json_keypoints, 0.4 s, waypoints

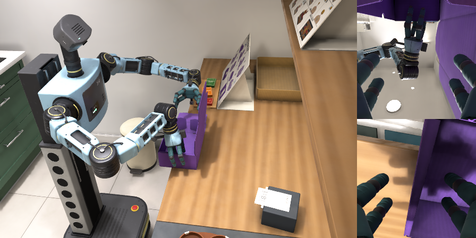R 497 -123 921, 19 -4 -98, -16 98 -7, 68, tips 18 -42 131, 19 42 131, -19 43 132, -19 -42 131. L 493 133 1016, -2 -100 -9, 100 -2 1, 92, tips 19 54 132, 19 -54 132, -19 -54 132, -19 54 132. Base. Camera 736 -1126 1838, -18 80 -58, 98 18 -6
{"right": {"points": [474.2, -117.7, 1038.8, 503.6, -166.3, 924.2, 489.6, -79.3, 917.8], "thumb": [18.5, -42.1, 131.0], "index": [18.6, 42.5, 130.9], "middle": [-18.6, 42.9, 131.5], "ring": [-18.6, -41.9, 131.3]}, "left": {"points": [494.9, 252.3, 1026.2, 549.1, 131.8, 1016.3, 436.8, 133.8, 1015.0], "thumb": [18.7, 54.3, 131.7], "index": [18.6, -54.1, 131.5], "middle": [-18.6, -53.8, 131.6], "ring": [-18.6, 54.3, 131.6]}, "base": [0.0, 0.0, 0.000]}

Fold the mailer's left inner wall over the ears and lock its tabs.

{"right": {"points": [485.4, -122.7, 1038.5, 493.0, -167.8, 919.2, 490.2, -80.5, 918.1], "thumb": [18.5, -41.9, 131.0], "index": [18.6, 42.6, 130.9], "middle": [-18.6, 43.2, 131.5], "ring": [-18.6, -41.4, 130.7]}, "left": {"points": [492.8, 265.9, 1034.6, 546.2, 145.2, 1025.1, 434.9, 147.4, 1023.7], "thumb": [18.7, 54.3, 130.7], "index": [18.6, -54.1, 131.6], "middle": [-18.6, -54.1, 131.5], "ring": [-18.6, 54.6, 131.5]}}
